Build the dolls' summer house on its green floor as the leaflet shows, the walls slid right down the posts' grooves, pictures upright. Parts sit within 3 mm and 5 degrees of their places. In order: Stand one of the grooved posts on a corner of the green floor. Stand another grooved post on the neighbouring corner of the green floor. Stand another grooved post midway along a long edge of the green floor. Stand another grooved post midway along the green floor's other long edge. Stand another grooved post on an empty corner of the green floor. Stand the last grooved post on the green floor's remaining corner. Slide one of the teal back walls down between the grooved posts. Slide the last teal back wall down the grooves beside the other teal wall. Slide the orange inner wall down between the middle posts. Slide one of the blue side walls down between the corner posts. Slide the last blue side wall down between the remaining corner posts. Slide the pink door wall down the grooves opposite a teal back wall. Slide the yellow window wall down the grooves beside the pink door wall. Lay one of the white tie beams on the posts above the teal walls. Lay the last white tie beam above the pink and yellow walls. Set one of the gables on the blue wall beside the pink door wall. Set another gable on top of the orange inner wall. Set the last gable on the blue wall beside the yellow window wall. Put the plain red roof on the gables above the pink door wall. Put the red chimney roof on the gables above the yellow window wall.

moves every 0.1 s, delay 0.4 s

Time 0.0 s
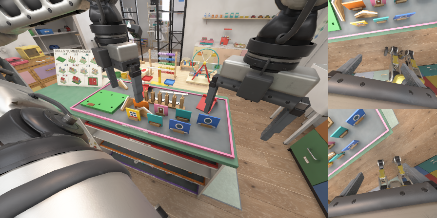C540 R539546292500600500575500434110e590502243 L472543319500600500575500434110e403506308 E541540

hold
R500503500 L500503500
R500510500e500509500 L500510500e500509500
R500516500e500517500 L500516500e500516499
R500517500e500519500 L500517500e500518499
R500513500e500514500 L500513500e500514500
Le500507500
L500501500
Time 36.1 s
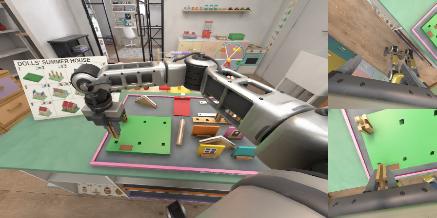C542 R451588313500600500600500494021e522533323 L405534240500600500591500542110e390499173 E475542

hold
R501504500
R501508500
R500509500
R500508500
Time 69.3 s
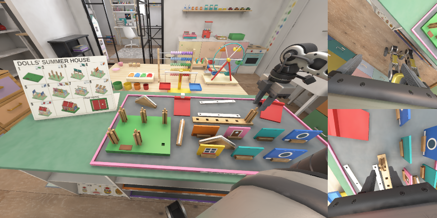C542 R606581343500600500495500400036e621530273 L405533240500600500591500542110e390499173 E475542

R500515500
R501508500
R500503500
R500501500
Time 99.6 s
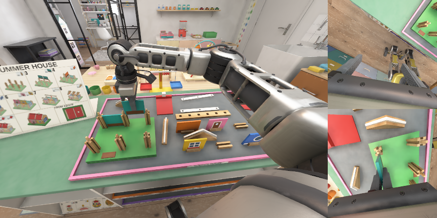C542 R469577336499600500510500401005e540529328 L405532240500600500591500542110e391498173 E475542

R500525500
R500519501
R499512500
R499506500
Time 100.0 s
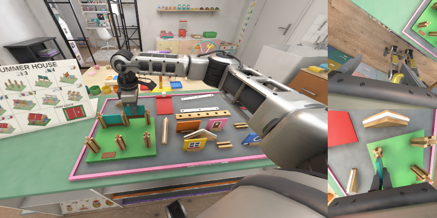C542 R469585336499600500510500401005e541533328 L405532240500600500591500542110e391498173 E475542

R500504500
hold
hold
R501501500500500499515
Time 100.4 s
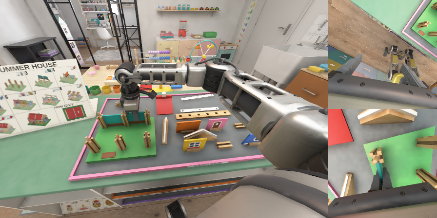C542 R469594336499600500511500401005e541537328 L405532240500600500591500542110e391498173 E475542

hold
hold
hold
R499498500
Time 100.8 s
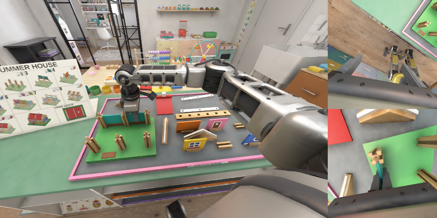C542 R469595336500600500511500401010e540537328 L405532240500600500591500542110e391498173 E475542

R499489500
R500478500500500501510
R503466499
R509459499
R524465497
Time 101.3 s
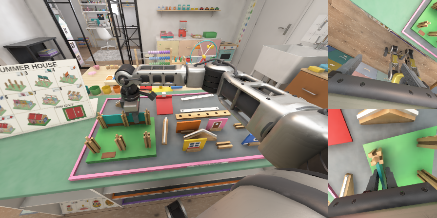C542 R469595336500600500511500401020e540537328 L405532240500600500591500542110e391498173 E475542

R540476495
R550490494
R552501493
R552509493499500499500
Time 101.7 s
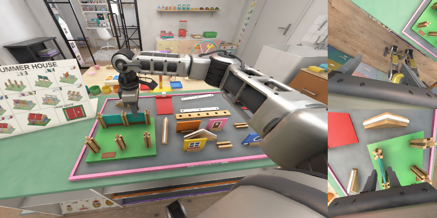C542 R472579336499600500511500401030e546530329 L405532240500600500591500542110e391498173 E475542

R553512493
R553513493
R551513493
R546513494
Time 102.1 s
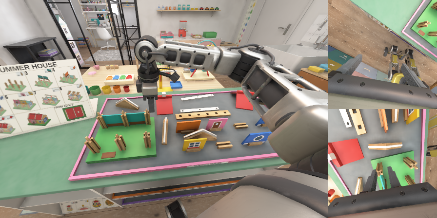C542 R493575333499600501510501401030e568530326 L405532240500600500591500542110e391498173 E475542

R539512495
R528511496500500499500
R518511498
R508515499
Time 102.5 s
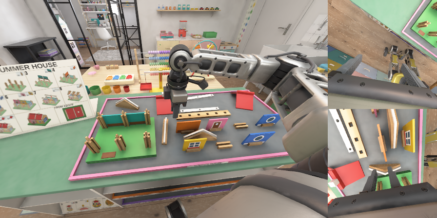C542 R516581330499600500511500401030e589533317 L405532240500600500591500542110e391498173 E475542

R502519500e501502499
R500524500e500504500
R500527500e500505500
R500523499e500505500
